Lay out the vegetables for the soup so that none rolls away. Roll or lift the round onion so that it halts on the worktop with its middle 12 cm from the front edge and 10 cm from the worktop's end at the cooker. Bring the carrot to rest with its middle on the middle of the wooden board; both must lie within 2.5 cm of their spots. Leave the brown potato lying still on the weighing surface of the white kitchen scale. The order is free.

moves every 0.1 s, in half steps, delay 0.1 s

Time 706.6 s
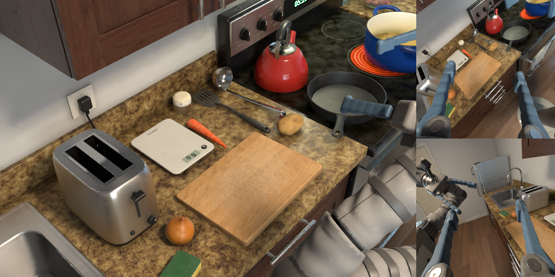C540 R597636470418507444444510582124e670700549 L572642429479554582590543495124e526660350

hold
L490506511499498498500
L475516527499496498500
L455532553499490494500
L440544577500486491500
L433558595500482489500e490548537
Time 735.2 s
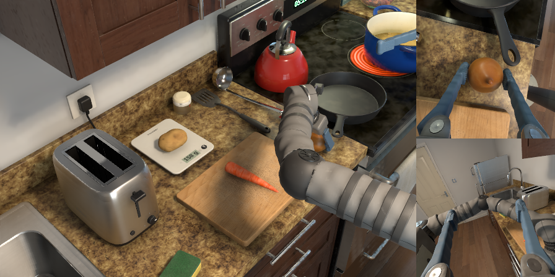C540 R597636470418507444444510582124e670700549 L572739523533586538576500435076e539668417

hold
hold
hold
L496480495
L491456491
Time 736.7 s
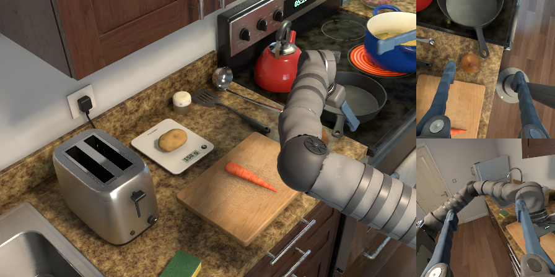C540 R597636470418507444444510582124e670700549 L576704508532586539576500436124e535646402

hold
hold
hold
hold
hold
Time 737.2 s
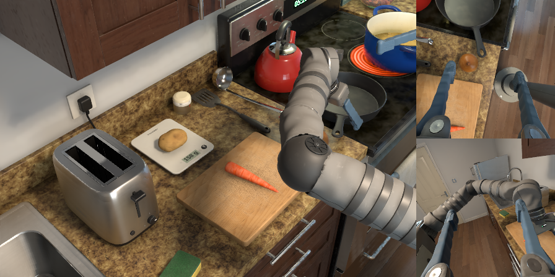C540 R597636470418507444444510582124e670700549 L577702506533586538576500435124e535644401

hold
hold
hold
hold
hold
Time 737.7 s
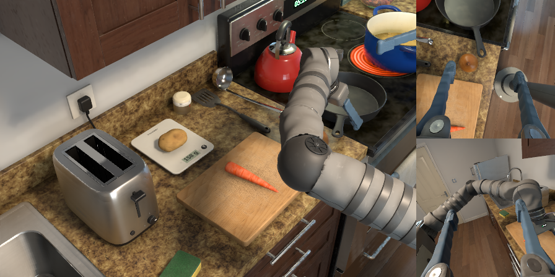C540 R597636470418507444444510582124e670700549 L577702507533586538576500435124e535644401

hold
hold
hold
hold
hold
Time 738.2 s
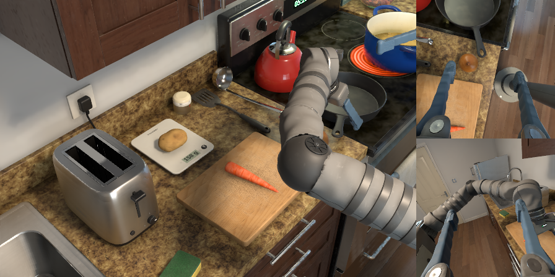C540 R597636470418507444444510582124e670700549 L577702507533586538576500435124e535644401

done
